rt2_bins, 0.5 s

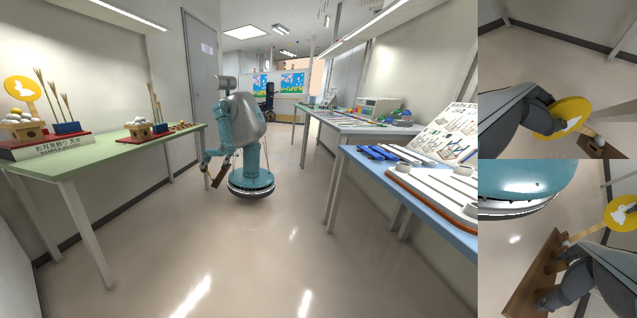R 341 -144 257, 37 -44 -82, 23 89 -38, 75, tips 15 2 125, 21 93 127, 4 90 127. L 403 171 344, 7 -64 -76, -55 -66 51, 4, tips 14 -37 124, 21 -55 125, 4 -56 125. Base. Camera -421 1469 1036, 33 -87 -37, -94 -34 -1

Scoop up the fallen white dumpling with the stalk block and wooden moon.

0 128 129 128 128 128 128 96 128 128 128 128 128 128 128 128 128 128 128 128 128 128 128 255 128 128 128 128 128 128 128 128 128 34 90 128
